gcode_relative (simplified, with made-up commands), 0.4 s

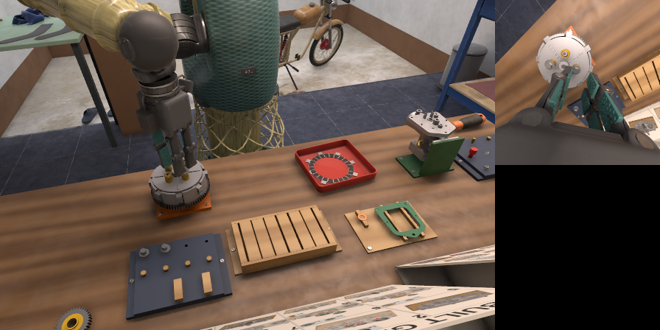R 760 -316 138, 0 0 -100, 84 55 0, 28. Base. Camera 1266 -307 529, -73 19 -65, 29 96 -4

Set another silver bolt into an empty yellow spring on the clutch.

G91 G1 X22.7 Y-12.0 Z-3.5 A0.0 B-0.1 C43.4 S28.0
